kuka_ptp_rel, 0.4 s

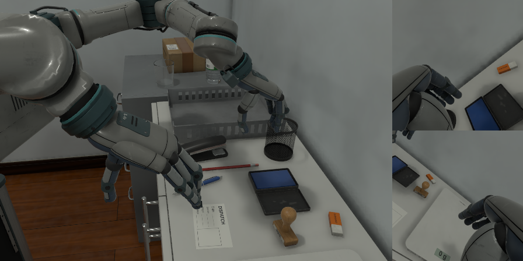R joints 159 55 38 126 84 58 -155, 480 -139 1060, 0 0 -100, 93 36 0, 93, tips 15 -10 122, 21 103 119, 4 105 123, -13 105 119, -28 102 98. L joints 101 50 85 104 29 102 -131, 597 187 991, 0 0 -100, -90 -43 0, 55, tips 15 -13 122, 21 -83 123, 4 -83 123, -12 -84 120, -28 -84 106. Torso joints 780. Camera 631 -464 1378, -23 82 -53, 96 27 1

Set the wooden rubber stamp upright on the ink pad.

L: PTP_REL {A1 -5.04, A2 -18.22, A3 -0.35, A4 -18.15, A5 -1.55, A6 -2.31, A7 4.30}
L: GRIP(55.9)
L: SET_little({little_x -1.0, little_y -0.9, little_z -0.9})
